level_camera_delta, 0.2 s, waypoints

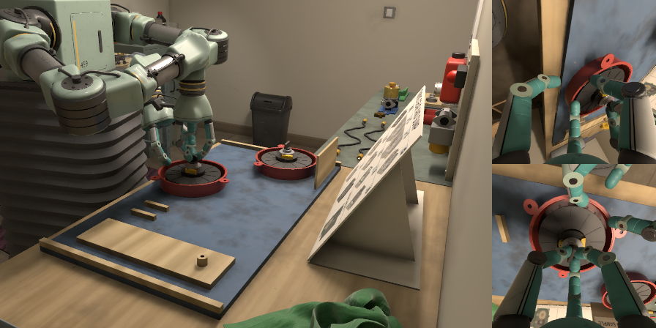R -117 366 973, 0 100 0, 73 0 68, 4, tips 0 -11 147, 6 4 145, -9 6 144. L -178 405 1038, 35 87 -34, 92 -26 28, 50, tips 0 37 146, 28 -16 146, -28 -14 145. Base. Camera 452, 1 37 93, 100 -3 0

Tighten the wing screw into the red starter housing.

R501500500500500500496t500505498i498497498m500499500 L499510501501500504501t500498501i501499501m498497501 B500500500
